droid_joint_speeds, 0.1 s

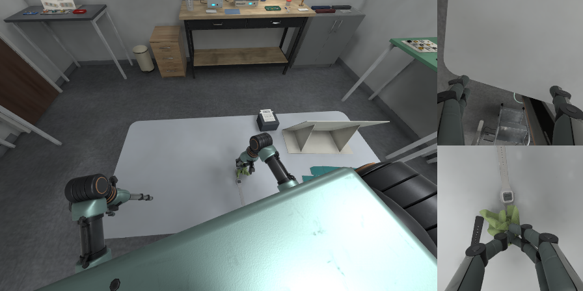R joints -8 14 106 25 -93 -69, 386 -258 94, 6 19 -98, 28 94 20, 0, tips 0 -1 145, 12 6 145, -12 7 148. L joints -8 13 124 14 -115 98, 353 275 184, 0 0 -100, 0 -100 0, 126, tips 0 75 145, 12 -74 147, -12 -74 147. Torso joints 826. Base. Head -20 57. Camera 118 -24 824, 51 -18 -84, -34 -94 0

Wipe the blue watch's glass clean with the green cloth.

[0.01, 0.01, 0.01, 0.01, -0.02, 0.01, 1.00, 0.000, 0.000, 0.000, 0.000, 0.000, 0.000, 0.000, 0.000, 0.000, -0.01, 0.00, 0.02, 0.00, 0.00, 0.01, 0.00, 0.000, 0.000, 0.000, 0.000, 0.000, 0.000, 0.000, 0.000, 0.000, 0.000, 0.000, 0.000, 0.00, 0.00, 0.00]
